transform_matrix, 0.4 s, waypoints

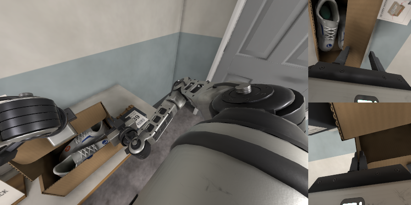R 431 -143 172, 98 -3 -17, 3 100 0, 2. L 455 -8 259, 67 -1 -75, 74 -2 67, 59. Base. Head -48 44. Camera 95 -61 550, 48 -54 -69, -75 -67 0
right matrix: -0.171 0.027 0.985 0.431 0.009 1.000 -0.026 -0.143 -0.985 0.004 -0.171 0.172; gripper: 0.002
left matrix: 0.019 0.745 0.667 0.455 1.000 -0.016 -0.011 -0.008 0.002 0.667 -0.745 0.259; gripper: 0.059
base: 0.000 0.000 0.000
head: -0.842 0.760

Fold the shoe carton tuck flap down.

right matrix: -0.172 0.020 0.985 0.429 0.020 1.000 -0.017 -0.143 -0.985 0.017 -0.172 0.170; gripper: 0.000
left matrix: 0.020 0.761 0.649 0.445 1.000 -0.015 -0.013 -0.007 0.000 0.649 -0.761 0.259
head: -0.840 0.760
